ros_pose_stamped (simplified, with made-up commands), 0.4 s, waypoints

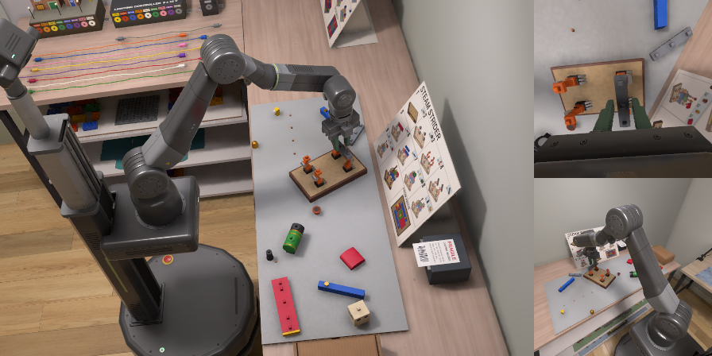R 658 122 124, 0 0 -100, 90 44 0, 29. Base. Camera 524 -1143 1548, -6 63 -77, 99 -5 -12
pose: {position: {x: 0.6577, y: 0.1217, z: 0.1239}, orientation: {x: -0.531, y: -0.847, z: 0.000, w: 0.002}}
gripper: {position: 0.0290}
base: {forward: 0.0000, left: 0.0000, turn_left: 0.000}

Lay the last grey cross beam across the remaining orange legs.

pose: {position: {x: 0.6767, y: 0.1608, z: 0.1574}, orientation: {x: -0.656, y: -0.755, z: 0.000, w: 0.002}}
gripper: {position: 0.0400}
base: {forward: 0.0000, left: -0.0001, turn_left: 0.000}
